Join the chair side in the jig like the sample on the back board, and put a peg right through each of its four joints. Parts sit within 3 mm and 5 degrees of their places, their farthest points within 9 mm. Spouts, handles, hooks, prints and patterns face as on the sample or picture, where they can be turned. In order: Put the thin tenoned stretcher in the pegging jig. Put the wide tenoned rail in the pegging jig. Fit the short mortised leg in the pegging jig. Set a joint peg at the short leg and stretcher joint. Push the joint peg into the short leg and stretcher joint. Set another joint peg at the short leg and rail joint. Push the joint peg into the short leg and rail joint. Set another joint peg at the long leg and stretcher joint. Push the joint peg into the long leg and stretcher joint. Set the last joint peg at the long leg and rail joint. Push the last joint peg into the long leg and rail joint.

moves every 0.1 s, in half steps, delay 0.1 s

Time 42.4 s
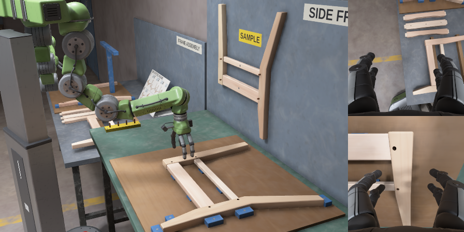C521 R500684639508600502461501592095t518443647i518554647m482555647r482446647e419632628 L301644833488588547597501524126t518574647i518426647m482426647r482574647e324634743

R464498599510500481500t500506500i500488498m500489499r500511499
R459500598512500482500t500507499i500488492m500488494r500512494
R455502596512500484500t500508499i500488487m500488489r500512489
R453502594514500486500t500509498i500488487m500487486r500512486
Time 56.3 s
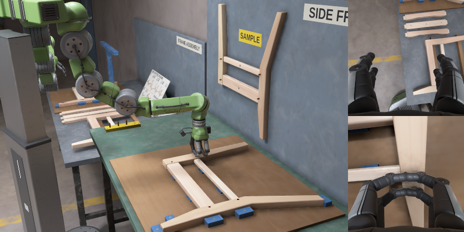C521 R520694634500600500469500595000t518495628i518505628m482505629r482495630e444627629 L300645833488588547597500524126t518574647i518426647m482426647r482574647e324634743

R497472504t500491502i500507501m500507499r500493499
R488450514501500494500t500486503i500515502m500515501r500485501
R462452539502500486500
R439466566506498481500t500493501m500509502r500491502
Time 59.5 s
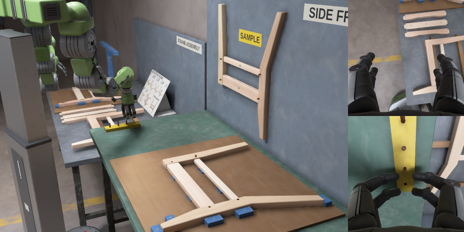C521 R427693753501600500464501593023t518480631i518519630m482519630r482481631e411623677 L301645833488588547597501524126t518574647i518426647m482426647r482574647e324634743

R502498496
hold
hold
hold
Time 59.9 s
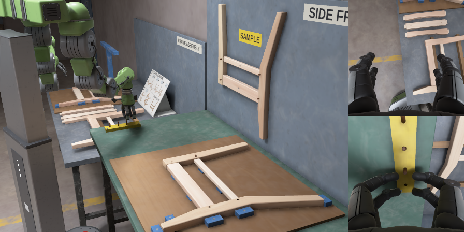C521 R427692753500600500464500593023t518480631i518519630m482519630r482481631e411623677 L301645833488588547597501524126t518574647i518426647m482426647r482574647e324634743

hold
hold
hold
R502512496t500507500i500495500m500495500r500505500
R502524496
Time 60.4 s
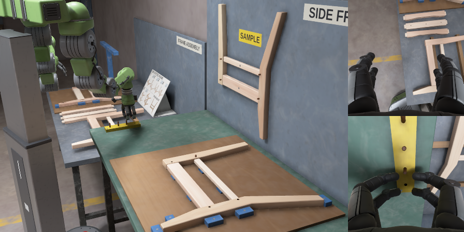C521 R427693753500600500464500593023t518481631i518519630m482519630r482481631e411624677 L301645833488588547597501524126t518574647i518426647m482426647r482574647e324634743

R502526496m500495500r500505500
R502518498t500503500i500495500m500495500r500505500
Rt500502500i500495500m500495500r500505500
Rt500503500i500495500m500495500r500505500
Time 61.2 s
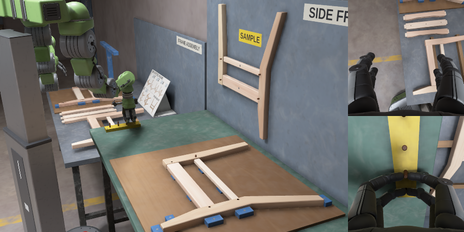C521 R428698752500600500464500593006t518488631i518511631m482507631r482493631e411624677 L301645833488588547597500524126t518574647i518426647m482426647r482574647e324634743

Rt500511493i500484490m500487490r500513490
Rt500514491i500479486m500482486r500518485
Rr500517487
Rt500513492r500517488
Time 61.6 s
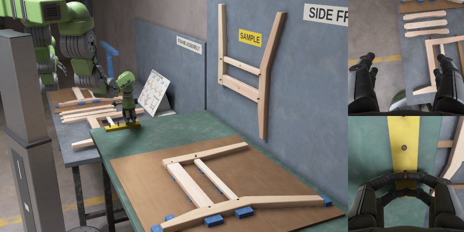C521 R428698753500600500464500593002t518490630i518509630m482505629r482495629e411624677 L301645833488588547597501524126t518574647i518426647m482426647r482574647e324634743

R500496496
R500480496
R500460496
R502442496
R507430489502502500500
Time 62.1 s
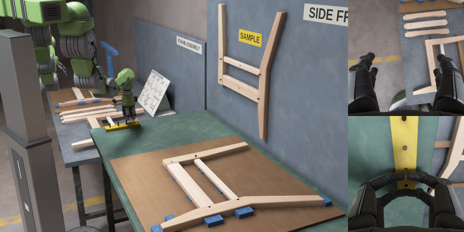C521 R427692752500600500464500593002t518491630i518509630m482505629r482495629e411624677 L301645833488588546597501524126t518574647i518426647m482426647r482574647e324634743

R525426471510506497500
R543432453516512496500
R556458433519516494500
R567484421521520491500
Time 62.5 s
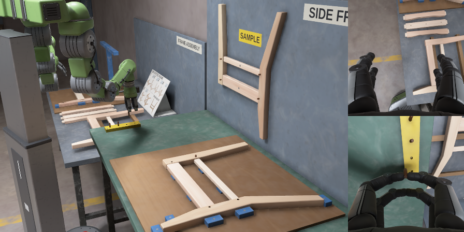C521 R434677746503600510469492595002t518491630i518509630m482505629r482495629e412626668 L300645833488588546597500524126t518574647i518426647m482426647r482574647e324634743

R571498417521520491500
R571502419519520490500
R569502419515518490500
R567500419511518491500
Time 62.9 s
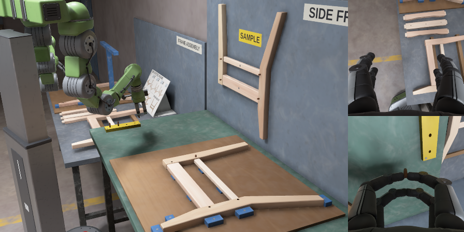C521 R450677729511596524483478596002t518491630i518509630m482505629r482495629e411634648 L301644833488588547597500524126t518574647i518426647m482426647r482574647e324634743

R566500415507518491500
R562502414505518491500
R562500414503518492500
R560500414501518494500
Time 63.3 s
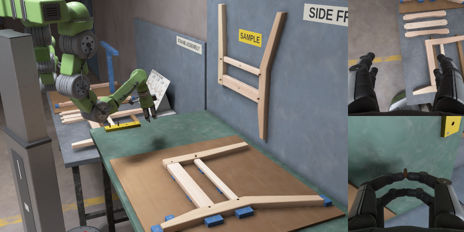C521 R465677711520594527494473596002t518491630i518509630m482505629r482495629e407637635 L301645833488588546597500524126t518574647i518426647m482426647r482574647e324634743

R556500413497518494500e485494474 Le500502500
R554500409495518495500
R551500407494518499500
R549500407494518501500
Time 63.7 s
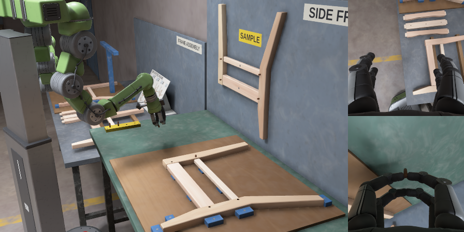C521 R479677690527594523507475596002t518491630i518509630m482505629r482495629e404637628 L301645833488588546597500524126t518574647i518426647m482426647r482574647e324634743

R545500404492518501500
R543500402490518503500
R538500401491518507500
R534500399491518509500
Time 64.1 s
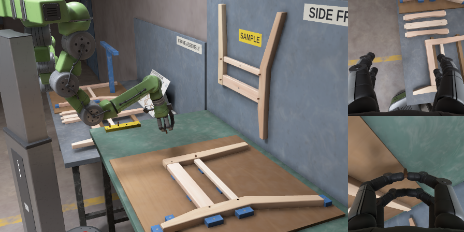C521 R488677669526595514521480596002t518491630i518509630m482505629r482495629e404636628 L301645833488588547597500524126t518574647i518426647m482426647r482574647e324634743

R528498400491518511500
R524500398490518513500
R520500395490518515500
R515500393492518517500
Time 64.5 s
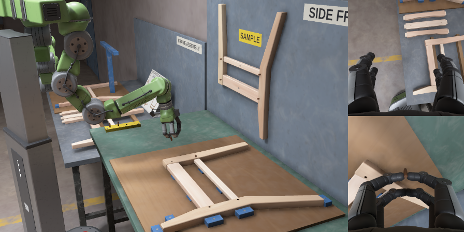C521 R493677647518598505535489593002t518491630i518509630m482505629r482495629e409634628 L301645833488588547597500524126t518574647i518426647m482426647r482574647e324634743

R509500394494518521500
R504504397494516521500
R501514411496514519500
R502524429498510514500
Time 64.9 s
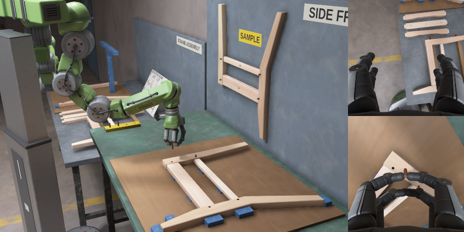C521 R494678625505600501547497588002t518491630i518509630m482505629r482495629e416631625 L301645833488588547597500524126t518574647i518426647m482426647r482574647e324634743

R499530458497506508500
R500528480498502504500
R499516492
R500504498
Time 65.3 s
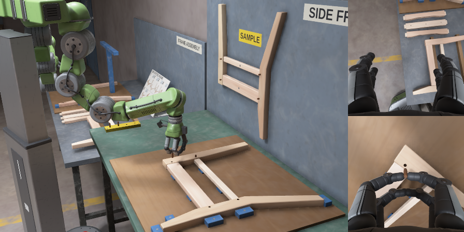C521 R494684619500600500549500587002t518491630i518509630m482505629r482495629e418632624 L301644833488588547597501524126t518574647i518426647m482426647r482574647e324634743

hold
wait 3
R498500498
hold
hold
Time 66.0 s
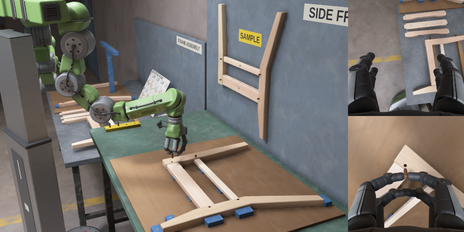C521 R494684619500600500549500587002t518491630i518509630m482505629r482495629e418632624 L301645833488588547597501524126t518574647i518426647m482426647r482574647e324634743

hold
R496512500
R494522501
R496522500
R498516498
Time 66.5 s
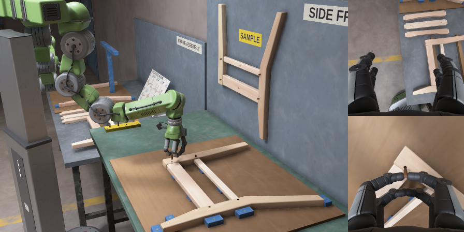C521 R494687620500600500549500587002t518491630i518509630m482505629r482495629e417633625 L301645833488588547597501524126t518574647i518426647m482426647r482574647e324634743

R500512498
R500510498
R500508496
R498508496
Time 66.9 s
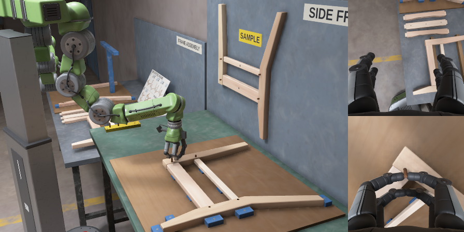C521 R494689620500600500549500587002t518491630i518509630m482505629r482495629e417634625 L301645833488588547597501524126t518574647i518426647m482426647r482574647e324634743

hold
hold
hold
R500506496t500507496i500489494m500491495r500509495
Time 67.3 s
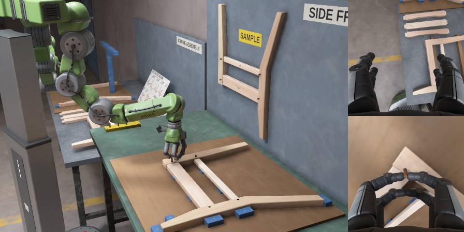C521 R494689620500600500549500587002t518491630i518509630m482505629r482495629e417634625 L300645833488588546597500524126t518574647i518426647m482426647r482574647e324634743

R500504496t500500501i500499500m500499500r500501500
R498502496t500499500i500501500m500501500r500499500
R498500498t500498500i500502500m500501500r500499500
R500496498t500498499m500502499r500498499
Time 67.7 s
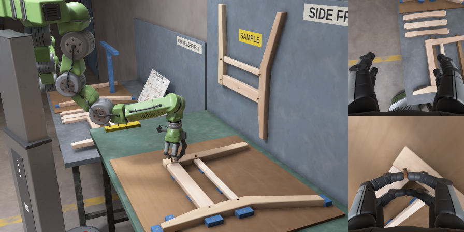C521 R494689620500600500549500587004t518490631i518510631m482506630r482493630e417634625 L301645833488588547597501524126t518574647i518426647m482426647r482574647e324634743

R500490498t500497500i500502500
R500480498t500496500i500504500m500503500r500497500
R498474498t500498500i500503500m500505501r500495501
R498482498m500505501r500495501
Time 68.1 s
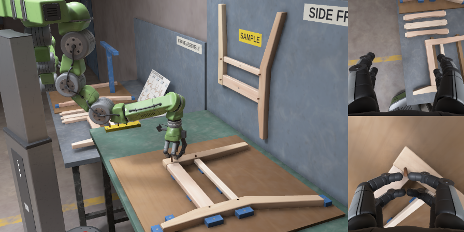C521 R494687620500600500549500587010t518486630i518513631m482508629r482491629e417633625 L301644833488588547597501524126t518574647i518426647m482426647r482574647e324634743

Rm500504501
R502498498
Rr500499500
hold
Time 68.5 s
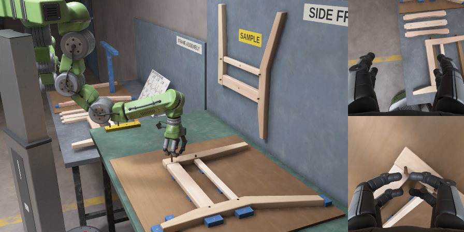C521 R493685620500600500549500587013t518485630i518514631m482513630r482486630e417633625 L301645833488588547597501524126t518574647i518426647m482426647r482574647e324634743

hold
R498502498t500505500i500495500m500496500r500505500
R496504500
Ri500495500m500495500
R498502498t500503500i500495500m500495500r500505500
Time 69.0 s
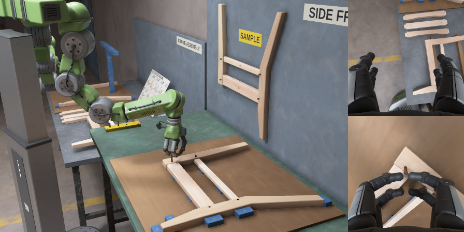C521 R493685620500600500549500587004t518490630i518510631m482511630r482490630e417633625 L301645833488588547597501524126t518574647i518426647m482426647r482574647e324634743

R500502498t500503501i500495500r500505501
R500504498t500503500i500495500m500495500r500505500
R500508498t500504500
R498514496t500502498i500495497m500495497r500505497
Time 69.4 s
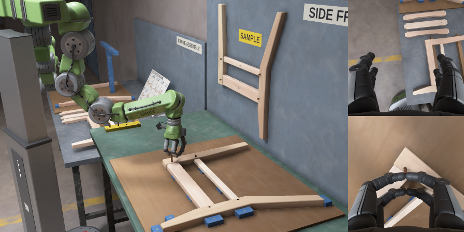C521 R493686620500600500549500587000t518492631i518506631m482507631r482494631e417633625 L301645833488588547597501524126t518574647i518426647m482426647r482574647e324634743

R496520497t500510493i500483489m500483488r500517488
R493526495t500517487i500474478m500474477r500527476
R495530495t500520485i500470474m500471473r500530471
R496534497i500471475r500530472
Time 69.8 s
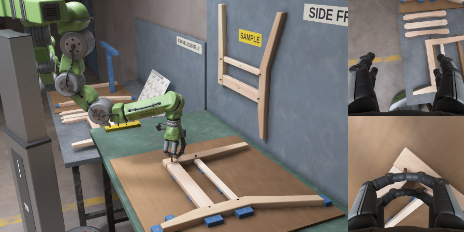C521 R493687620501600500549500587000t518494628i518504628m482505630r482495630e417634625 L300645833488588546597500524126t518574647i518426647m482426647r482574647e324634743

R496536497
R498538498
R496538498i500471477
R494538499
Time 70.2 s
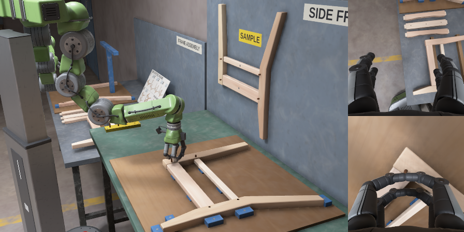C521 R493691620500600500549499587000t518495628i518505628m482505630r482496630e417635624 L300645833488588547597500524126t518574647i518426647m482426647r482574647e324634743

R494538499
R492538499
R492532497
hold
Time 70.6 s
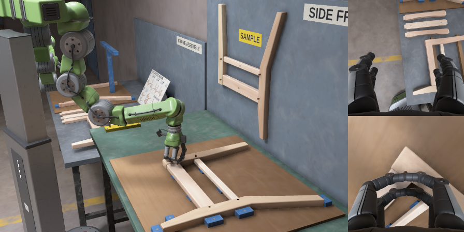C521 R493694620501600500549499587000t518495627i518505627m482505630r482496630e417635624 L300645833488588547597500524126t518574647i518426647m482426647r482574647e324634743

Rt500518487
R492532499
R492530499t500518488i500471478m500471474r500529473
R496514498t500511493i500480486m500479483r500521482
R498496498t500497500i500498498m500498495r500502495
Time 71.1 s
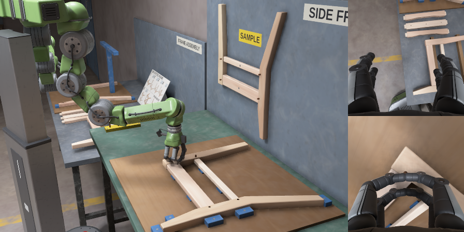C521 R493694620500600501549499587000t518495627i518505627m482505630r482496630e417635624 L300645833488588547597500524126t518574647i518426647m482426647r482574647e324634743

R500476498t500487503i500513502m500512500r500487500
R500450498t500487503i500515503m500514502r500485501e498480500 Le500500500
R496432498i500513503m500512503
R496424498
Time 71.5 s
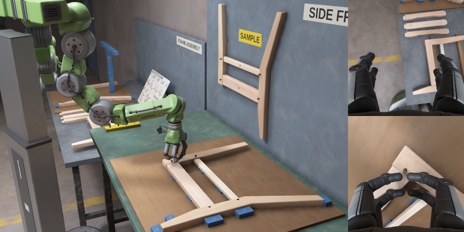C521 R494689620500600500549500587013t518484630i518513629m482513629r482487629e417634625 L301644833488588547597501524126t518574647i518426647m482426647r482574647e324634743

R500426498
R502436498
R502454498
R502470498
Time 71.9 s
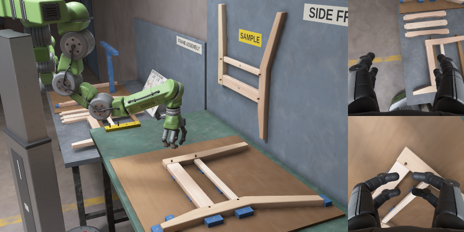C521 R493673620501600500549500587022t518480631i518519631m482519631r482480630e418628624 L300645833488588547597500524126t518574647i518426647m482426647r482574647e324634743

R500486498
hold
hold
hold
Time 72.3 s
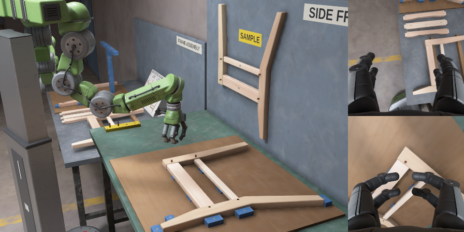C521 R493669620500600500549500587022t518480631i518519631m482519631r482480630e419626624 L301644833488588547597501524126t518574647i518426647m482426647r482574647e324634743

B500499500
B503491500
B507478500
B511463501
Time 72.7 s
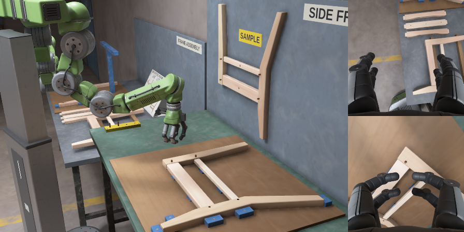C521 R494668619501600500549500587022t518480631i518519631m482519631r482480630e423626622 L302645833488588546597500524126t518574647i518426647m482426647r482574647e328634741

B514453501
B516449501
B516451501
B513459501
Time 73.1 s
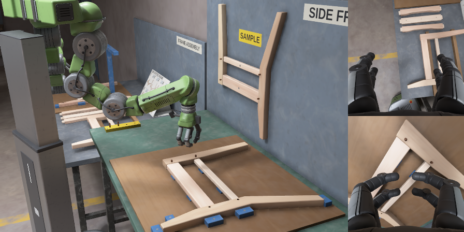C521 R514670607500600500549500587022t518480631i518519631m482519631r482480630e442626611 L321644820488587547597501524126t518574647i518426647m482426647r482574647e346634729

B508473500
B503489500
hold
hold
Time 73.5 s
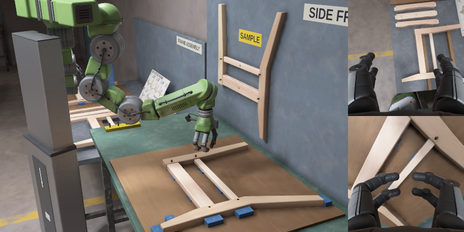C521 R524670601500600500548500587022t518480631i518519631m482519631r482480630e448626607 L331643814487587547597501524126t518574647i518426647m482426647r482574647e353634725

hold
hold
hold
hold
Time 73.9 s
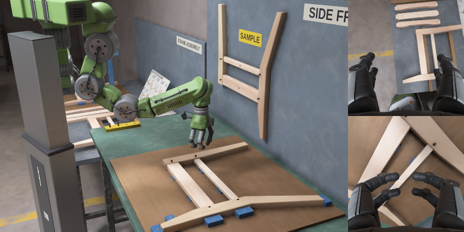C521 R521668603501600500548500587022t518480631i518519631m482519631r482480630e448626607 L327645816488588546597500525126t518574647i518426647m482426647r482574647e352634726

hold
hold
hold
hold
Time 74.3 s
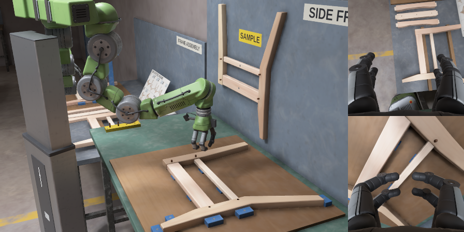C521 R523669602500600500548500587022t518480631i518519631m482519631r482480630e448626607 L329644815488588547597501524126t518574647i518426647m482426647r482574647e352634725

R500508498e502508500 L500508498e500508500
R502526498e502524500 L504522498e500524500
R502542498e500540500 L503538496e502538500
R502550498e500546500 L500546496e502544498
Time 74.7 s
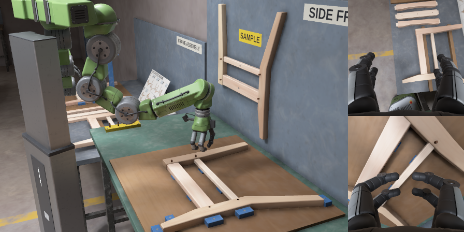C521 R522672603500600500548500587022t518480631i518519631m482519631r482480630e448628607 L329647815488588546597501524126t518574647i518426647m482426647r482574647e352636725

R500548498e500546500 L498548498e502544496
R498542496e498542500 L498542498e500542498
R498530496e500536500 L498530498e498538504
R498516498e502522500 Le499524506
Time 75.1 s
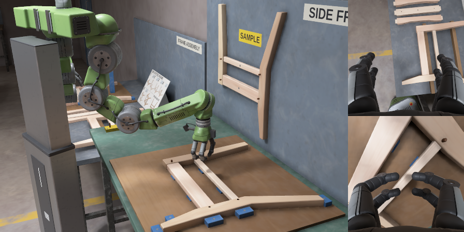C521 R522683603500600500548500587022t518480631i518519631m482519631r482480630e448640607 L329659815488588546597500524126t518574647i518426647m482426647r482574647e352648725

L500500498
hold
hold
hold
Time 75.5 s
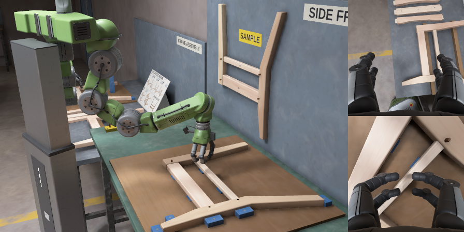C521 R522684603500600500548500587022t518480631i518519631m482519631r482480630e448641607 L329659815488588547597501524126t518574647i518426647m482426647r482574647e352649725

R505500526502498496500
R511500555501494492500
R516500581503490488500
R518500597504490485500
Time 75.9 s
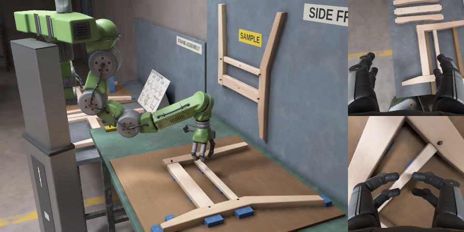C521 R524684611504600500546498589022t518480631i518519631m482519631r482480630e447643609 L329659815488588547597501524126t518574647i518426647m482426647r482574647e352649725

R512500603504488483500
R506498604506486483500
R493500606508486485500
R476500604508486487500
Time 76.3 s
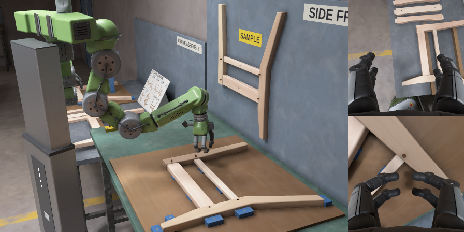C521 R527684634516599504536490593022t518480631i518519631m482519631r482480630e446647613 L329660815488588546597501524126t518574647i518426647m482426647r482574647e352649725

R461500597511486489500
R450500591511486489500
R440500586511486491500
R433500583511486493500
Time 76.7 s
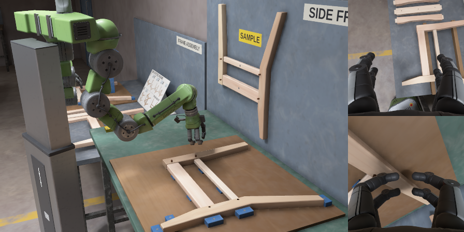C521 R519684653522597511527483595022t518480631i518519631m482519631r482480630e440649614 L329660815488588546597501524126t518574647i518426647m482426647r482574647e352649725

R429500577512484497500
R424500574512484499500
R420502568510484501500
R415500565508484501500
